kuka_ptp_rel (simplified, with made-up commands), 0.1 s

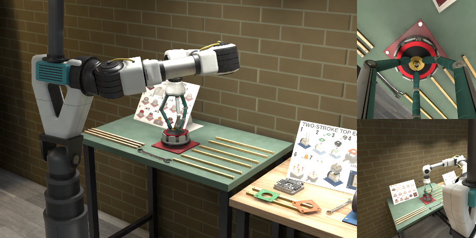R joints 111 53 -111 108 -85 78 -50, 495 -200 83, 0 0 -100, 21 -98 0, 30, tips 0 -21 199, 18 11 199, -18 10 199. Torso joints 261. Camera -1306 -1213 827, 83 46 -32, 48 -88 -1

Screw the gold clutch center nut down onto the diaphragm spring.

PTP_REL {A1 -0.40, A2 0.48, A3 0.81, A4 0.56, A5 -0.71, A6 0.23, A7 -12.59}
GRIP(29.0)
